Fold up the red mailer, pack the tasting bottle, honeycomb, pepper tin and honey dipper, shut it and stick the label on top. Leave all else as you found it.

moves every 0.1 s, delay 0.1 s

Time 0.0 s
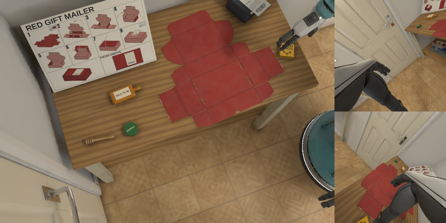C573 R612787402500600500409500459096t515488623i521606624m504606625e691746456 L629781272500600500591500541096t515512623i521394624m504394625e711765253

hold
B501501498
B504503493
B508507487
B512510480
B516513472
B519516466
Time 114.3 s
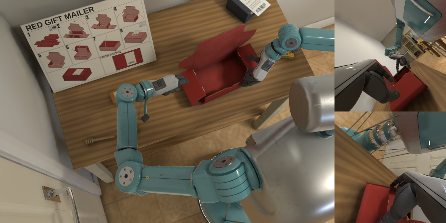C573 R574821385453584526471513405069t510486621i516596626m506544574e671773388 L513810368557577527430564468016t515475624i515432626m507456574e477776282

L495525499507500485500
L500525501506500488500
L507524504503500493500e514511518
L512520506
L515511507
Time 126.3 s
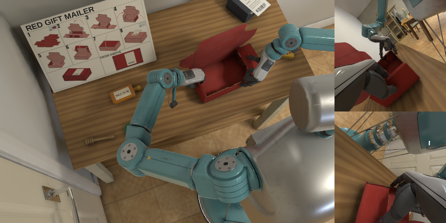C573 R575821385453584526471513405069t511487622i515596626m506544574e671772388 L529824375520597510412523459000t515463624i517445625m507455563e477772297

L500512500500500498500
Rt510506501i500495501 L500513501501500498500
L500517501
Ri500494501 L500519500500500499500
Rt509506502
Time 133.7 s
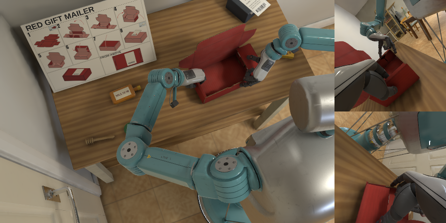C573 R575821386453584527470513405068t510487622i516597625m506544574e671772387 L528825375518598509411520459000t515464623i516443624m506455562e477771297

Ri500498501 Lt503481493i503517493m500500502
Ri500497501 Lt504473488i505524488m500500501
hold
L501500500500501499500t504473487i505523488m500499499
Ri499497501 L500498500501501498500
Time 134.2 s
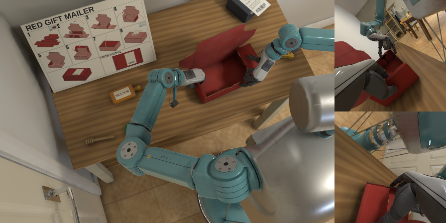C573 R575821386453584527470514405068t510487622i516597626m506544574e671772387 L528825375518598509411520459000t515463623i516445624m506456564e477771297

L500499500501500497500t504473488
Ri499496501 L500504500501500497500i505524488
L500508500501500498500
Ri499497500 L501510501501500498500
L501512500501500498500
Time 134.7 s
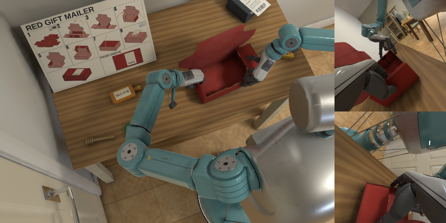C573 R575821385453584527471514405068t510487622i516597626m506544574e671772387 L528825375521597510412524459000t515462623i516444624m506455563e477772296

Ri499498500 L501516500
L501519500
L501519500499500499500
hold
Rt510506501
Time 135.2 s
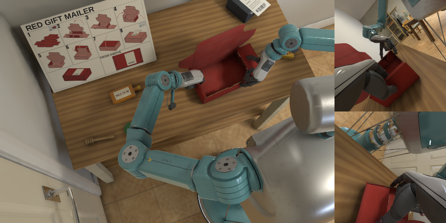C573 R575821385453584527471514405068t510487622i515597626m506544574e671772387 L528826375523596513412526460000t516462623i516445624m506453563e478773296

hold
Ri500497501 Lt503475489i505522489
Lt502481493i503516493m500501500
Lt501486495i502512495
L501519500t501489497i502509497
Lt501491498i501507498
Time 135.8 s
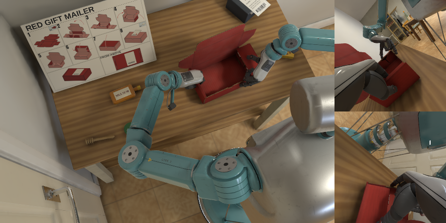C573 R575821385453584527471514405069t510487621i516597626m506544574e671773387 L528826375523596513412527460000t516463623i516444624m506453563e478773296

Rt511506502i500498500 L501515500497500501500t501492498i501505498m500502500
L501509500497500503500t500493498i500504499
Ri499499500 L501504500497500504500
L501499501497500504500t500494498i500503499
L501498501
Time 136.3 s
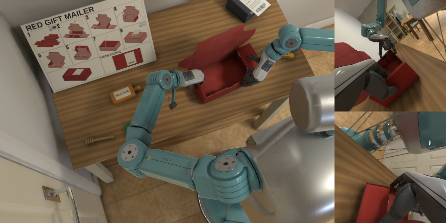C573 R575821385453584527471514405069t510487621i516597626m506544574e671773387 L528826375520597511411522459000t515464624i516444624m506454562e477772296

L501498501499500501500t501495499
Li500502499
Lm500500501
hold
Lt501489497i501507498m500500502
Lt503480492i503516493m500501502
Lt504471487i505525488m500500501
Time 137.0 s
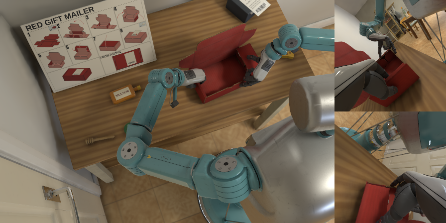C573 R575821386453584527471514405069t510487621i515598626m506544574e671772387 L529825375517598509411519459000t515464624i516444624m506455564e477771297

hold
L500500501500500499500m500500499
L500498501501500497500m500500499
L500498500501500496500t504472487
Rt511506502i500499500 L500502500501500497500
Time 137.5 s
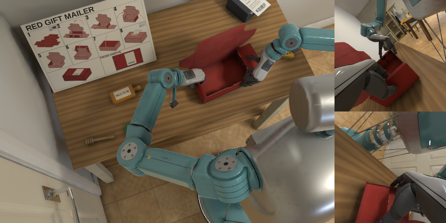C573 R575821386453584527471514405069t511487621i515598626m506544574e671772387 L529824375520598510411522459000t515463624i516445624m506455563e477771297

L500508500
L500511500500500498500
L500513501501500498500
L500516501500500498500e503505501
Rt511505501i500498500 L500519500
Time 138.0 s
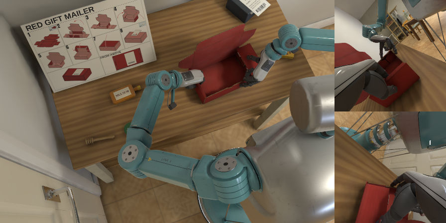C573 R575821385453584527471514405069t511487622i516598626m506544574e671772387 L528826375523597512412526460000t515463624i516445624m506454562e478773296

Ri499498500 L500520500499500499500
hold
Ri499498501
Rt510505501i499497501
Ri500497501
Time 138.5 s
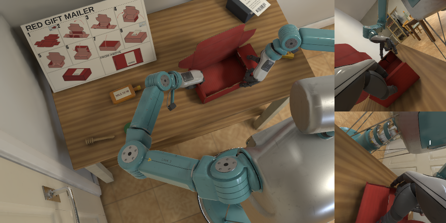C573 R575821385453584527471514405069t510487621i515597626m506544574e671773387 L528826375524596513412527460000t515463623i516445624m506454562e477773296

Lt502478491i503518492m500501500
Lt502483494i503514494
Lt501486495i500511495
Lt499489496i495508496
Ri500498500 L502516499497501501500t499490497i498507497
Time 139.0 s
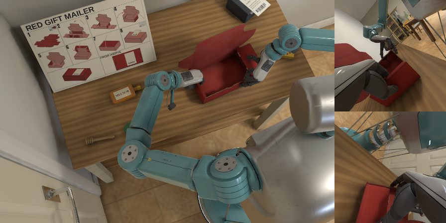C573 R575821385453584526471513405069t510486621i515597626m506544574e671773388 L528826376524596513413527460000t517463623i518444624m506453562e477773296

Rt510506502 L502511499497501503500t499492498i500506498
L502505499496500504500i501505498
L502499499496500504500t499493499i500504499
L502498500498500503500
Lt501494499
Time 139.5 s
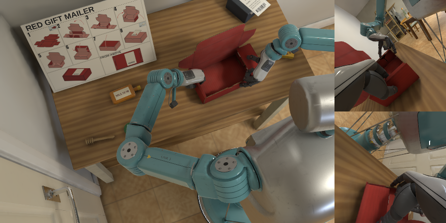C573 R575821385453584527470514405069t510487621i516597626m506544574e671773388 L528825375518598509411520459000t515464624i516444625m506455562e477771298

L501500500i501504499m500500501
Lt501494498
Rt510505501i499497501
Ri499496501
Li500503499
Lm500501501
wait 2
Rt510506502
Lt502494499
Ri500497500
Lt502494498
hold
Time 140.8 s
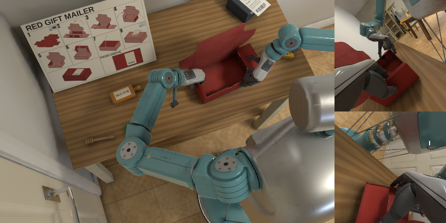C573 R575821385453584526471513405069t510486621i515597626m506544574e671773388 L528825375518598509411520459000t516464625i516443625m506456564e477771297

hold
Ri500497501
Ri500496501
hold
hold
Rt510505501i499495501
hold
hold
hold
Rt510506502
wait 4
Ri500496501
Lt502494499
hold
hold
Ri499497500
hold
Ri499498500
hold
